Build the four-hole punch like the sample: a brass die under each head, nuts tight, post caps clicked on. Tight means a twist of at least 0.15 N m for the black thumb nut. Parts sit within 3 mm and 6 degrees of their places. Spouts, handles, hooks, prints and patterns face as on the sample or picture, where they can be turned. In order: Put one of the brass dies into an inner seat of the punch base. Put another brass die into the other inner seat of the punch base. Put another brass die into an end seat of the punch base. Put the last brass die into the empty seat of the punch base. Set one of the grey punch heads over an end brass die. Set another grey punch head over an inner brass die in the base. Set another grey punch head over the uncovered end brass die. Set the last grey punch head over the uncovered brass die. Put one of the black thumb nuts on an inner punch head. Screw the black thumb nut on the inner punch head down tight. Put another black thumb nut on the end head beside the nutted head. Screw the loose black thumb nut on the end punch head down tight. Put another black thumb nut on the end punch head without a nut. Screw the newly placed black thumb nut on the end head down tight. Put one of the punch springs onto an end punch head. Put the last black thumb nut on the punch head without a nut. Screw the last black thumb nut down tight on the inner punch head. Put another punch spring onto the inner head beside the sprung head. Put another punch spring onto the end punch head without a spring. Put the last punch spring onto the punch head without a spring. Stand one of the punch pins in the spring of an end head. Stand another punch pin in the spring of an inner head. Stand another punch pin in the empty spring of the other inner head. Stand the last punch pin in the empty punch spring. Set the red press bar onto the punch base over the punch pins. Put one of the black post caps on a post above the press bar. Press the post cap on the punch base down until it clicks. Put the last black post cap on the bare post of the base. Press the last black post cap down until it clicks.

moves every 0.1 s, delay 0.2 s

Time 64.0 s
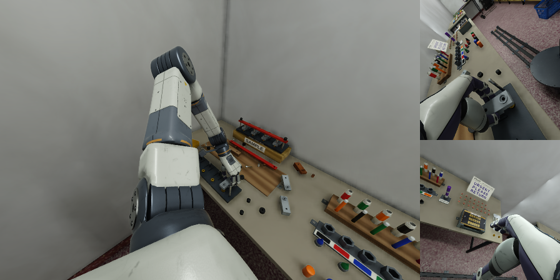C536 R615543141500600500592500539096t515488623i521606624m504606625r487607622l472604602e555558097 L523637354500600500436500576024t515473624i524434626m506434626r490457556l478458551e476519357 E567536

L500506500
L500505501
L500505501
L500505500
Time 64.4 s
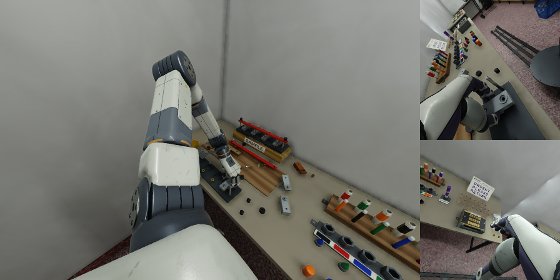C536 R615543141500600500592500539096t515488623i521606624m504606625r487607622l472604602e555558097 L523640355500600500436500576024t515473624i524434626m506434626r490457556l478458551e476521358 E567536

L500506500
L501506500
L500504500
L500502500
